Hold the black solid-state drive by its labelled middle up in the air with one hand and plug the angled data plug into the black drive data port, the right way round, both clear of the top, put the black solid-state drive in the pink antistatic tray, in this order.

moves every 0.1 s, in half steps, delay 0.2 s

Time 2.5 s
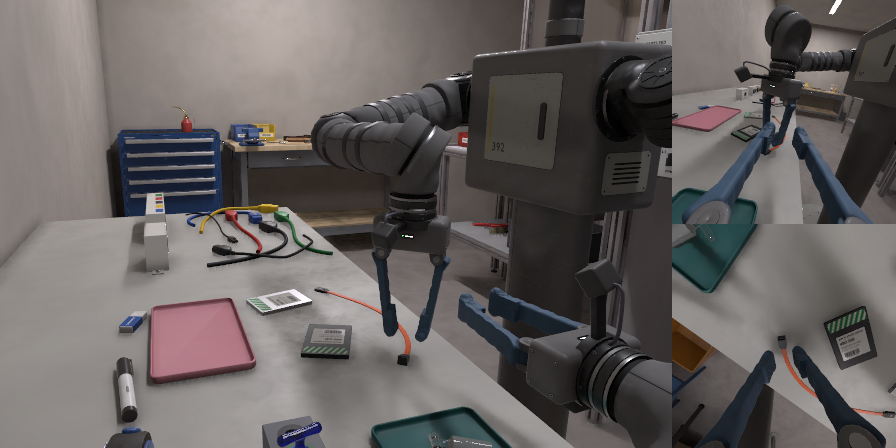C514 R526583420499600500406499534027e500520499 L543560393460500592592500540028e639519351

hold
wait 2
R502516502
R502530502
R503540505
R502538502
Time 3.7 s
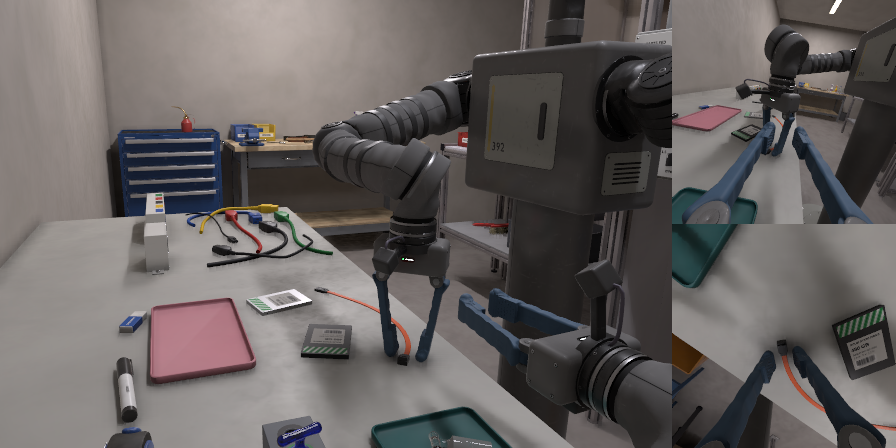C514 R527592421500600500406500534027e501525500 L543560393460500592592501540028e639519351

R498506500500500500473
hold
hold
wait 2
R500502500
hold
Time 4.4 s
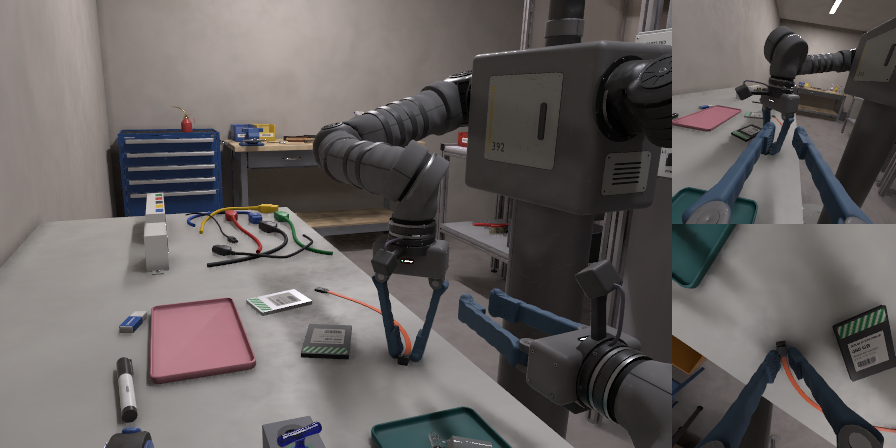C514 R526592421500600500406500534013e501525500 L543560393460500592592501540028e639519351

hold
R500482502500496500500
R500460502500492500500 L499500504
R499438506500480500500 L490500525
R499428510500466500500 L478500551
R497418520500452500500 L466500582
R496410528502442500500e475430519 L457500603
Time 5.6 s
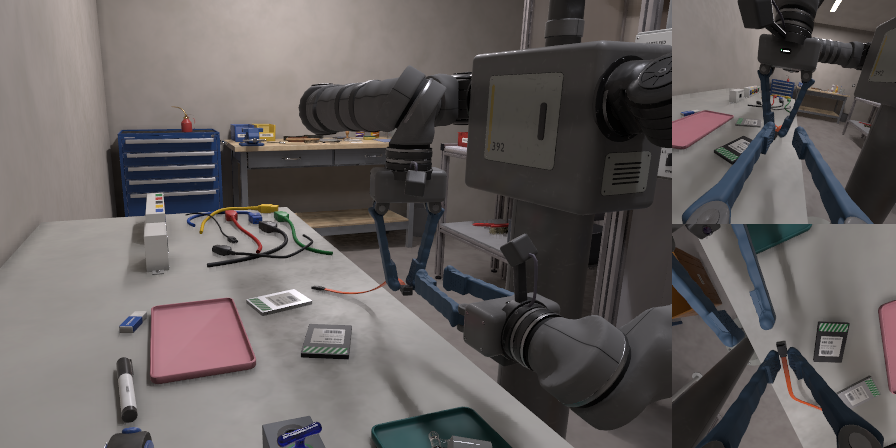C514 R525566429500600499402500482012e495506505 L532560417461500592592501539028e634523351

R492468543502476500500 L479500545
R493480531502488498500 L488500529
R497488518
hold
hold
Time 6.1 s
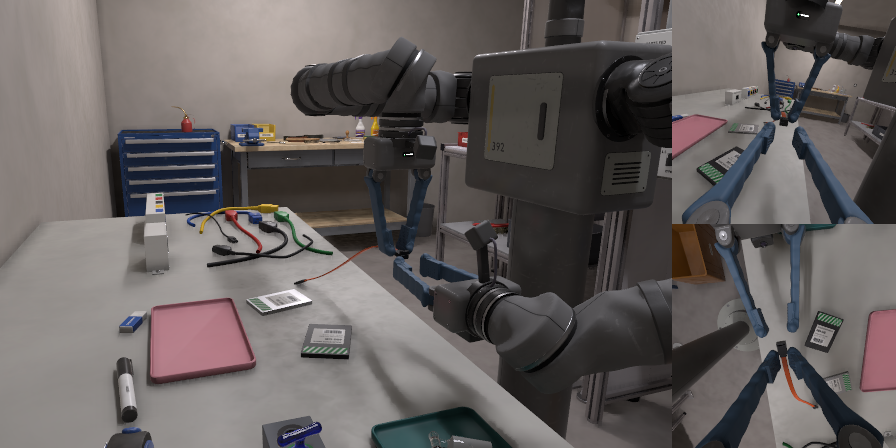C514 R523558438499600500408499461012e490498514 L528560429460500592592501540028e628528352

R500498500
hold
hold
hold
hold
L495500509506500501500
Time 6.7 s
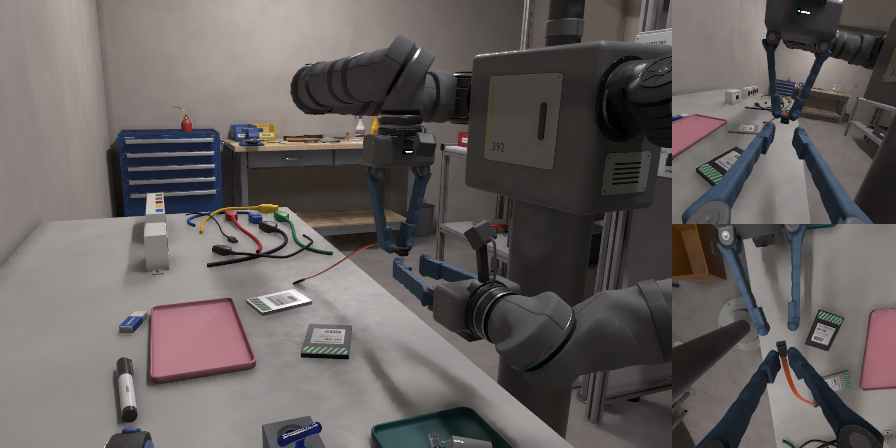C514 R523557439500600501408500460012e490497515 L528560429460500592592500540028e628528352

L491502521510502503500
L488502527510502503500
L490502525
L491502519
L494500515
hold
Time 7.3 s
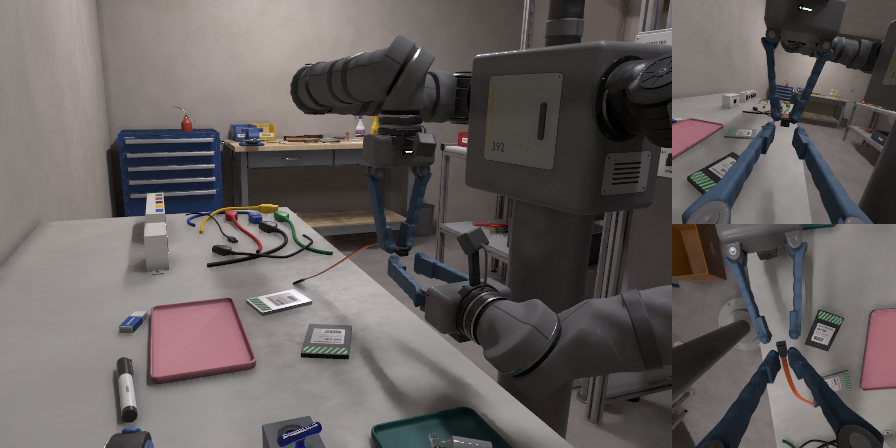C514 R523557439500600501408500460012e490497515 L526561433461495592592500539028e626531353

hold
hold
L500500500500500500472
hold
hold
hold
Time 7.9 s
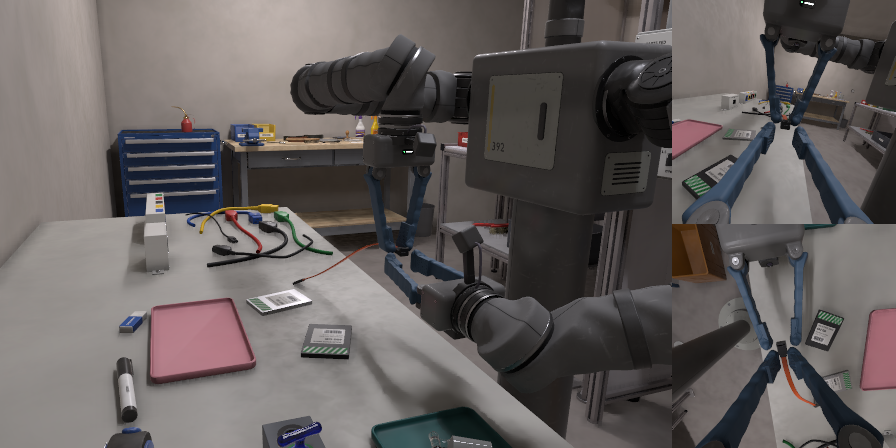C514 R523557439500600501408500460012e490497515 L525561435461495592592500539028e625532353

hold
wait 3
R500500500500500500519
hold
hold
hold
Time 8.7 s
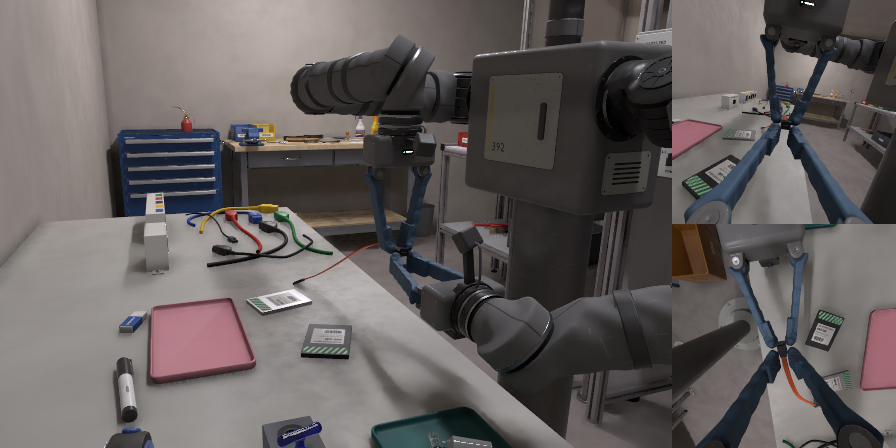C514 R523557439500600501408500460012e490497515 L525561435461495592592500539012e625532353

hold
hold
R497488504
R497468508
R479454507498502500540
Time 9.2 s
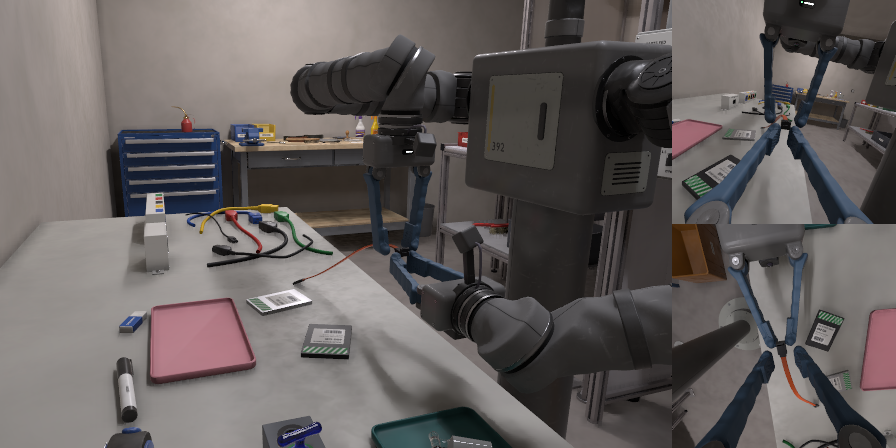C514 R523557439500600501408500460031e490497515 L525561435461495592592500539012e625532353

R450456497496504501540
R419470484494512501540
R399486473490522501519e490506525
R398512467484532500500
R406546464482536499500
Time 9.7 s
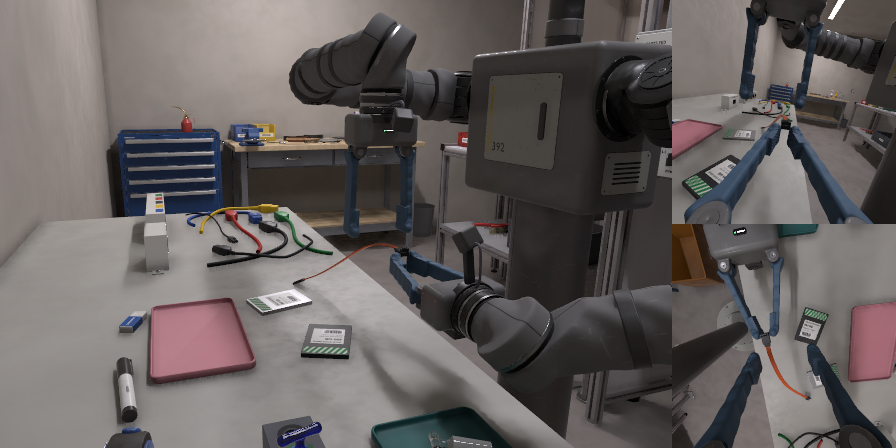C514 R514550438500600498407499464071e489492518 L525561435461495592592500539012e625532353

R429580463480536499500
R454604467480536497500
R476614474480536497500
R490612482480534497500
R498598488484528498500
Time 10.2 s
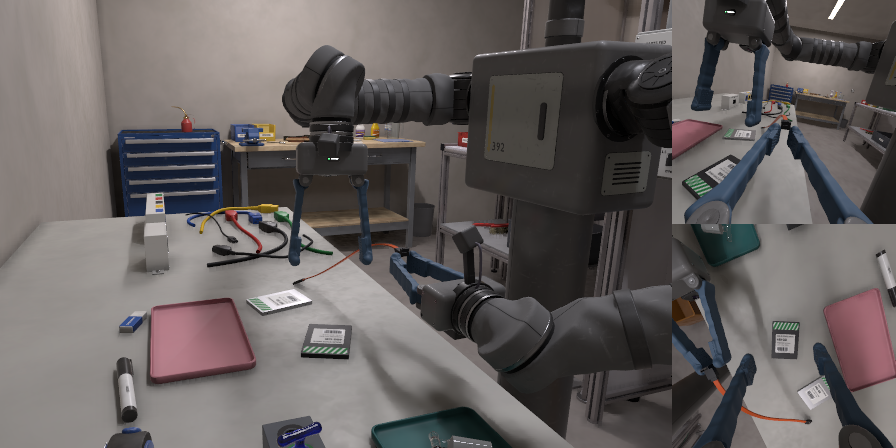C514 R498562431500599485401498489090e487504522 L525561435461495592592500539012e625532353

R501580494488520498500e509578522
R501556496492512499500
R502534498
R500516500
hold
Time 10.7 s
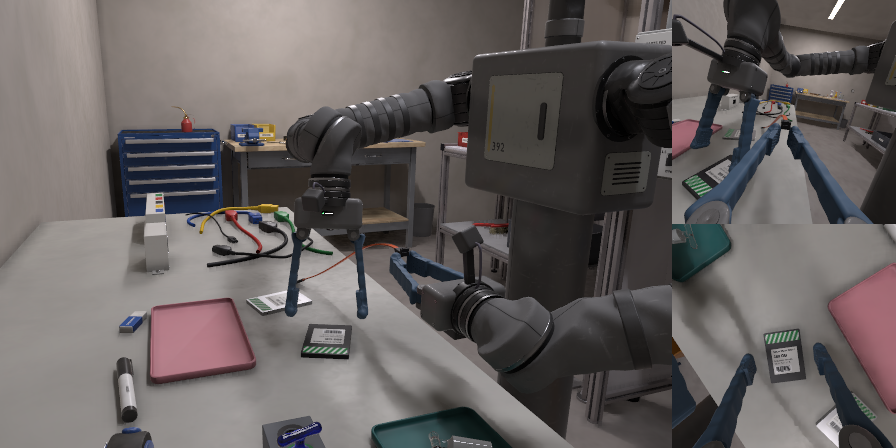C514 R497580429498597477400500506090e488522527 L525561435461495592592500539012e625532353

R500502500
hold
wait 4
R500516502
R502532502
R501542504
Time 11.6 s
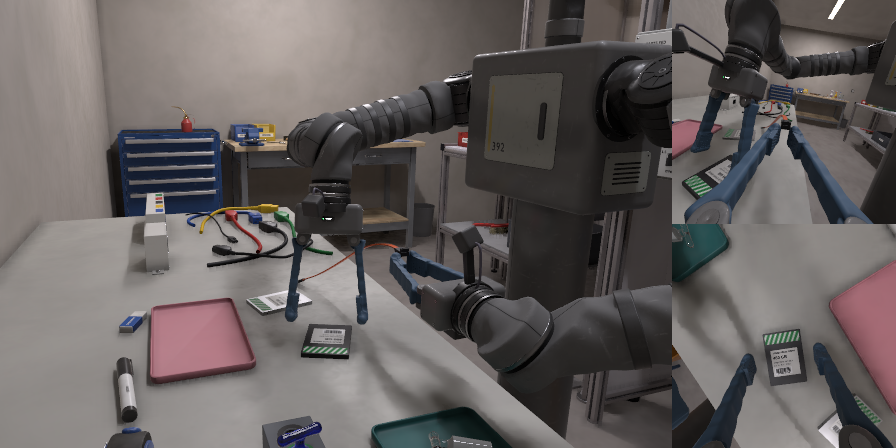C514 R497582429498597476400500507090e489524527 L525561435461495592592500539012e625532353

R502540502
R500532502
R500524500
R500516500
hold
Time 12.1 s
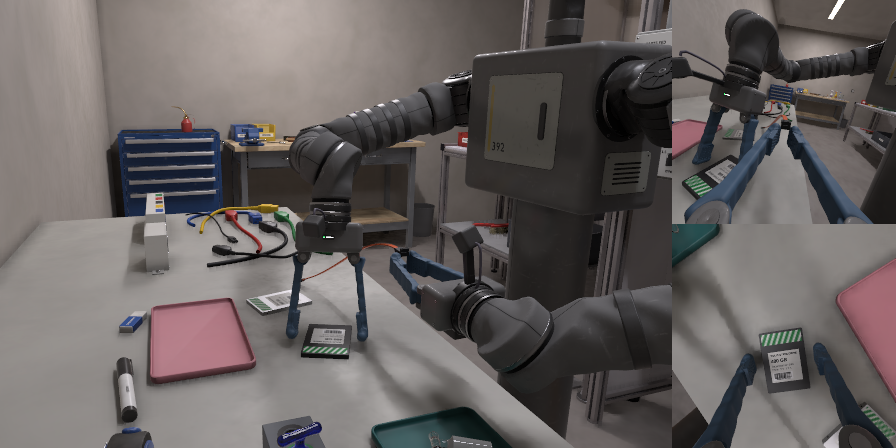C514 R497589429498597476400500507090e490528528 L525561435461495592592500539012e625532353

hold
R500500500500502500460
R500500500500502500460
R500500500500500500460
hold
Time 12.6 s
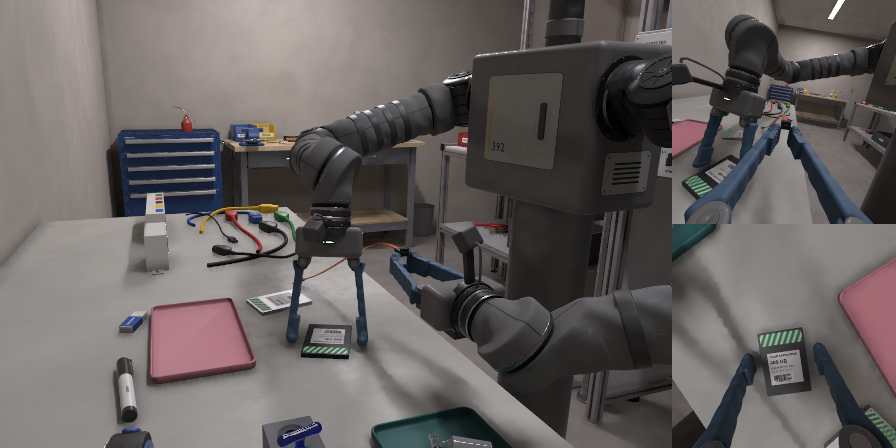C514 R497591429498597476400500507090e490529528 L525561435461495592592500539012e625532353

R500502500500500500460
R498502502500500500490
R500502500500500500490
R500502500500500500490
hold
hold
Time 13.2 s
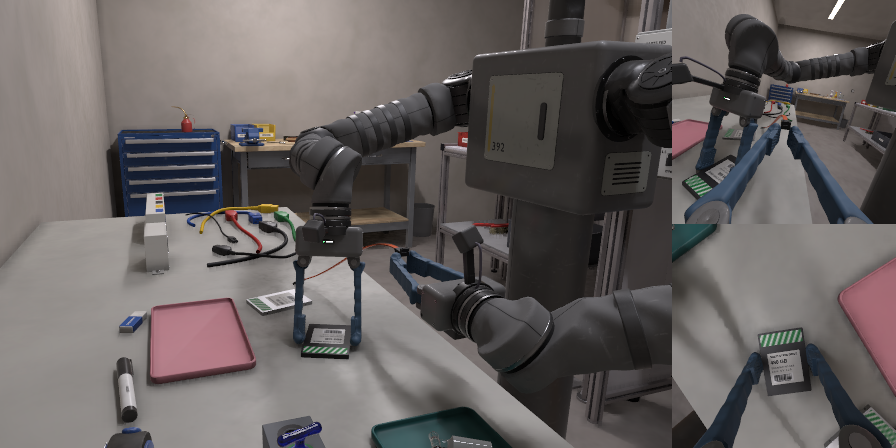C514 R498591429498597476400500507068e490529528 L525561435461495592592500539012e625532353

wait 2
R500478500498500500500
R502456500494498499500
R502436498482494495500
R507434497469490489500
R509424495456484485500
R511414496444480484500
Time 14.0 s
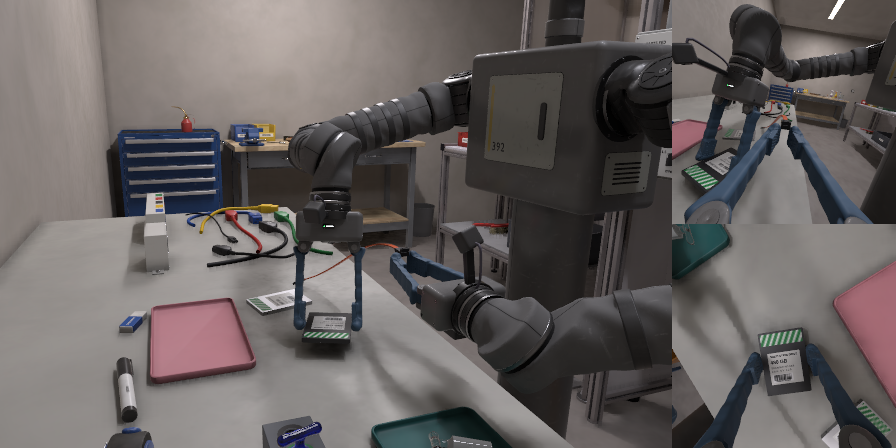C514 R498585429499596473400501506068e489527530 L525561435461495592592500539012e625532353

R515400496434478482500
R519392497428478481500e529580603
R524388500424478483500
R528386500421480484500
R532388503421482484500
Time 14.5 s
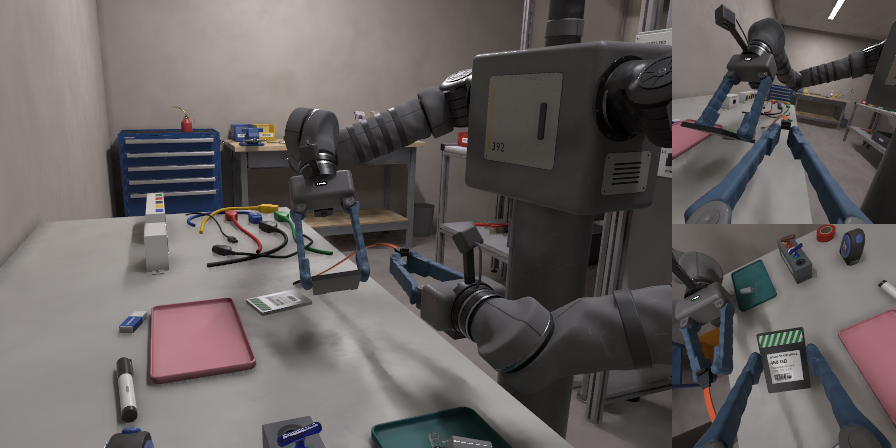C514 R501564428518573434402512487068e490536549 L525561435461495592592500539012e625532353

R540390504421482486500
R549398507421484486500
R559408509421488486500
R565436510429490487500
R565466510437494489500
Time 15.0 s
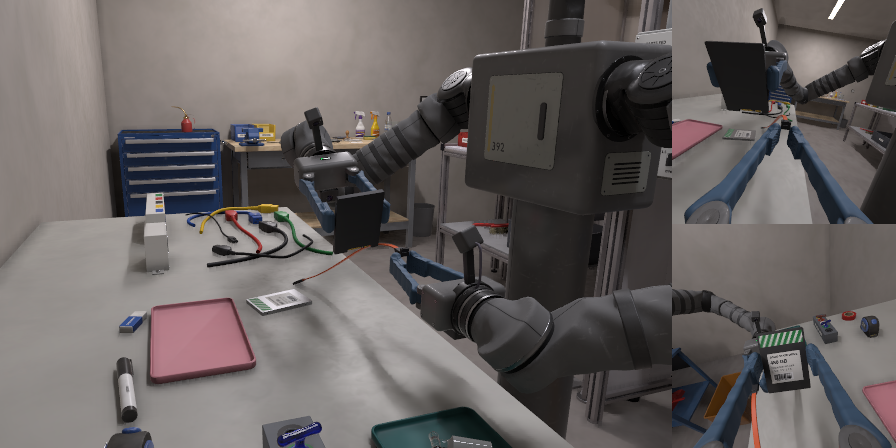C514 R510541429534526409406509468068e501555563 L525561435461495592592500539012e625532353

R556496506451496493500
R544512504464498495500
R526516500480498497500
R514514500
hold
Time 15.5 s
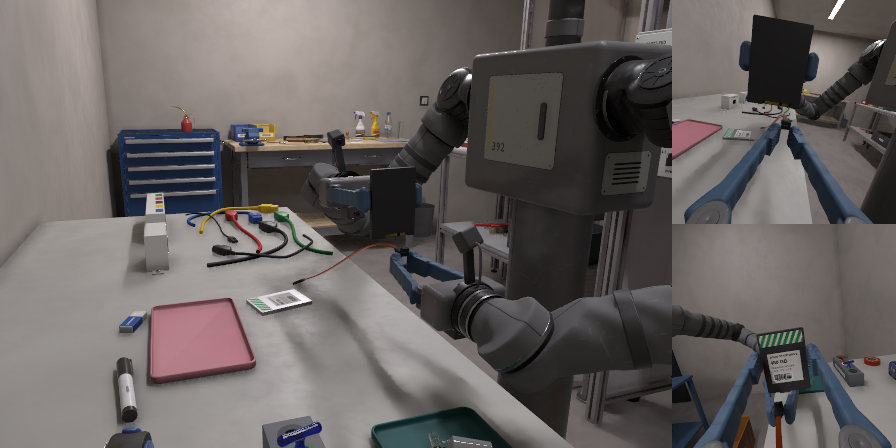C514 R521536431537488408407501462068e522575564 L525561435461495592592500539012e625532353

hold
hold
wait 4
L503492492487504494500
L506486485475506490500
R500500500498500500500 L506486485475504490500
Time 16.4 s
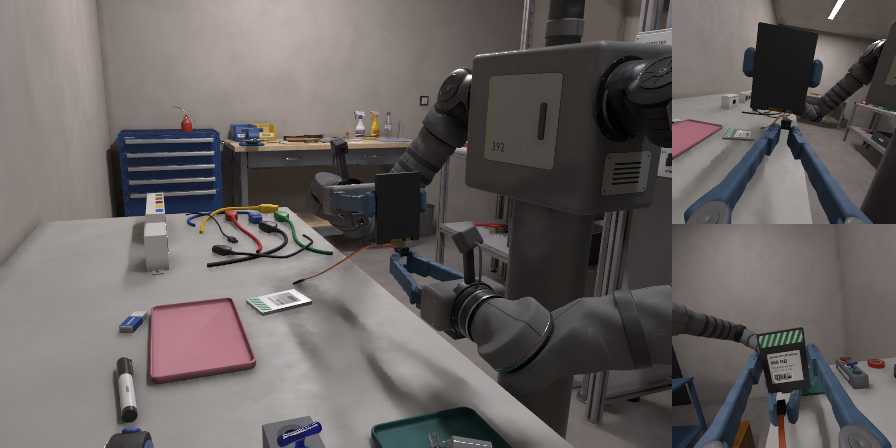C514 R522537431538486409408500462068e525577563 L525561435461495592592500539012e625532353

L505492491
hold
hold
hold
hold
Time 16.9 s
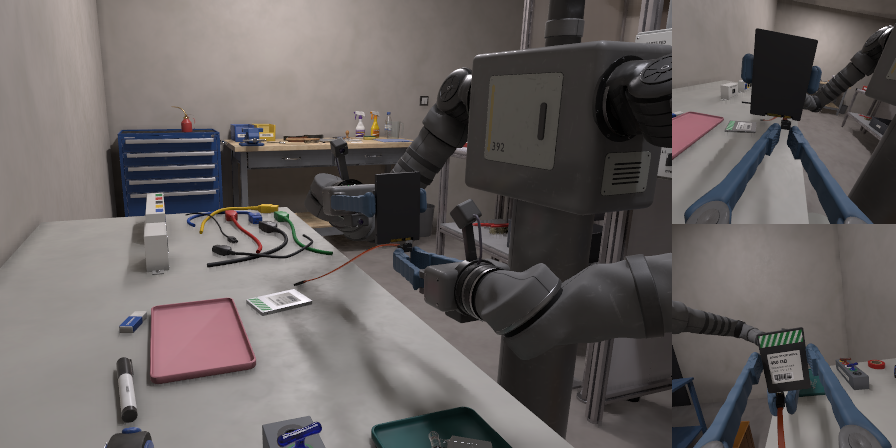C514 R522537431538485409408500462068e526577563 L526559432463508593593500537012e626525351

hold
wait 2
L498498500498502500500
hold
L498498498
hold
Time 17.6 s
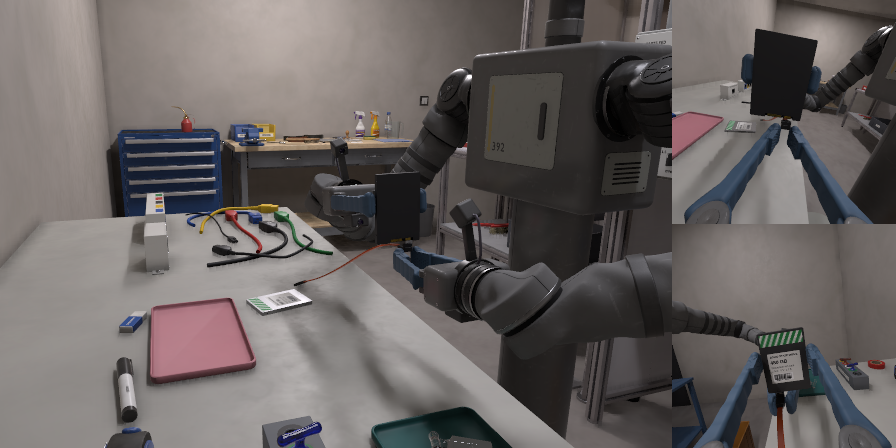C514 R522537431538485409408500462068e526577563 L526558432464509593593500537012e626525351

hold
hold
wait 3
L500494500
L500490502
L500486502
